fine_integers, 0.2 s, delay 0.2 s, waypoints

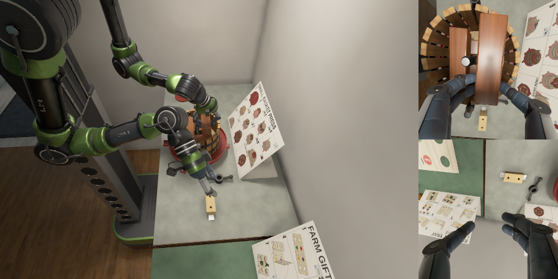R 378 -327 342, 40 -14 -91, -13 97 -21, 46, tips 0 -32 146, 12 32 147, -12 31 146. L 391 33 236, -1 14 -99, 100 0 -1, 35, tips 0 25 144, 12 -27 147, -12 -27 146. Base. Camera 342 -641 950, 6 63 -78, 100 -8 1
37846,-32749,34229,-2373,27263,-2494,4638,0,-3210,14567,1151,3159,14668,-1152,3117,14628,39069,3276,23583,-21495,-21391,-1402,3519,0,2520,14401,1152,-2716,14663,-1151,-2702,14639,0,0,0

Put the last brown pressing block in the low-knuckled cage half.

37811,-32728,34248,-2372,27262,-2489,4583,0,-3208,14571,1151,3177,14669,-1151,3073,14625,38603,3285,21969,-21421,-21545,-1508,2036,0,-491,13097,1152,272,13468,-1151,189,13542,58,33,1
